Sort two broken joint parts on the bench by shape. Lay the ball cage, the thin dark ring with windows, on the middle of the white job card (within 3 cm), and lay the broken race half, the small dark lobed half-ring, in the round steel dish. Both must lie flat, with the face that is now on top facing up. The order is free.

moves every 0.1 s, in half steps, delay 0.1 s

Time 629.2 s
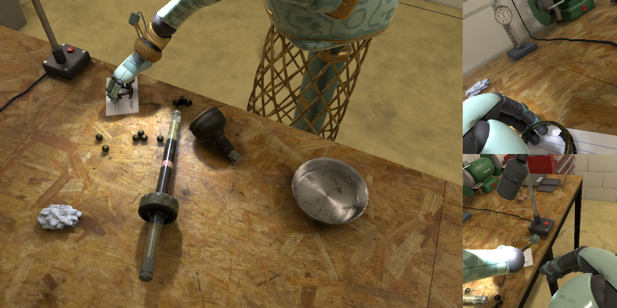C555 R501610450502564423411536528080t513490603i518589604m503590605e498564524 L440673416466594509550510586043t513490604i518435605m503436605e505598416

Lt500499500i500501500
hold
Lt500501500i500499500m500499500
Lt500502500i500498500m500498500
Lt500504500i500496500m500496500
Lt500505500i500495500m500495500
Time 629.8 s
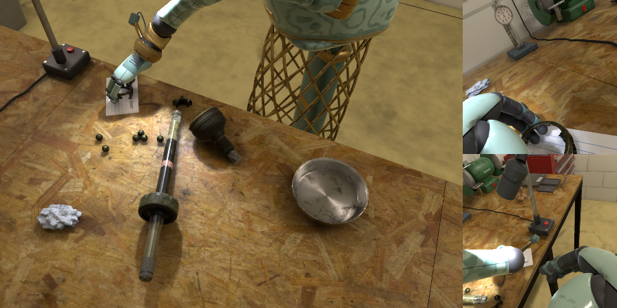C555 R501610450502564423411536528080t513490603i518589604m503590605e498564524 L440673416466594509550510586046t513492604i518433605m503435605e505598416

Lt500511500i500487500m500486500
hold
Lt500505500
hold
R503498501 L503498501
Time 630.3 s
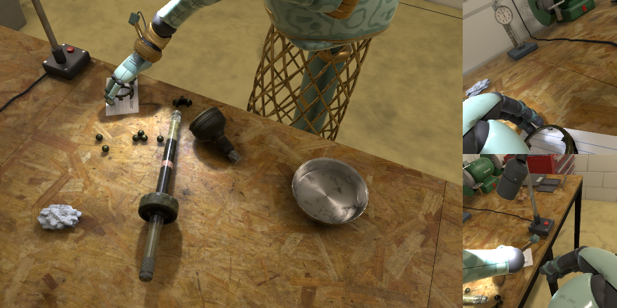C555 R501610450502564423411536528080t513490603i518589604m503590605e498564524 L440673416466594509550510586069t513502604i518420605m503421605e505598416

R500490509 L503482501
R494478520 L506466499
R490466535 L525458502
R487458543e482526548 L548456504
R486456546e478532543 L573466506500498500500
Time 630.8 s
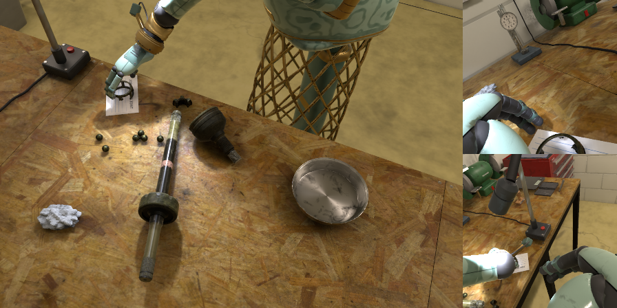C555 R498604455502564423411536528080t513490603i518589604m503590605e497566530 L443666416466594509550510586069t513502604i518420605m503420605e507593415

R487458543e485530540 L591480507499494498500
R489468538 L599488505498484496500
R491478528 L599490505496476495500
R496488515 L595490505493472494500
L588488506495470494500
